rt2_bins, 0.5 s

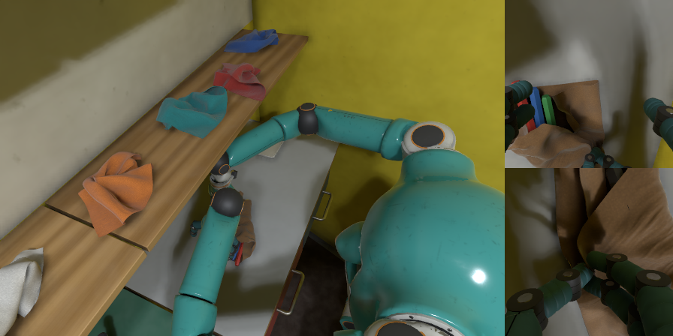R 558 -79 857, 6 1 -100, -100 0 -6, 0, tips 0 -5 147, 12 6 148, -12 0 147. L 511 64 918, 35 0 -94, 94 0 35, 98, tips 0 58 146, 12 -57 147, -12 -57 147. Base. Camera 173 393 1659, 34 -61 -71, -91 -42 -7

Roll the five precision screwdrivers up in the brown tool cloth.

0 114 122 143 128 114 128 255 128 128 128 128 128 128 128 128 128 128 128 128 128 128 128 55 128 128 128 128 128 128 128 128 128 128 128 128
